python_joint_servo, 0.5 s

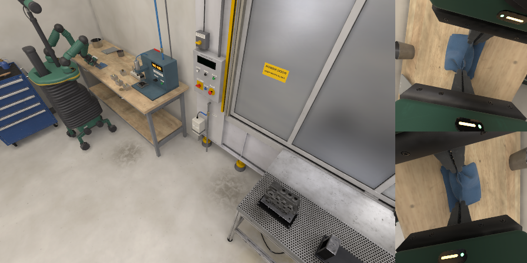R joints 12 55 48 127 -126 50 40, 489 -8 131, 56 6 -83, 83 1 56, 4. L joints -27 36 -12 135 -3 -25 -68, 491 90 144, 56 -10 -82, -83 -1 -56, 2. Torso joints 728. Base. Camera -597 -2627 1442, 53 44 -72, 63 -77 -1
right.servo_j([0.206, 0.967, 0.844, 2.222, -2.204, 0.873, 0.691])
right.gripper.move(0.004)
left.servo_j([-0.476, 0.632, -0.206, 2.362, -0.049, -0.442, -1.191])
left.gripper.move(0.002)
torso.move(0.728)
base.move(0.000, 0.000, 0.000)

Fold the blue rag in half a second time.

right.servo_j([0.205, 0.966, 0.844, 2.217, -2.198, 0.871, 0.687])
right.gripper.move(0.016)
left.servo_j([-0.476, 0.629, -0.205, 2.361, -0.049, -0.437, -1.191])
left.gripper.move(0.016)
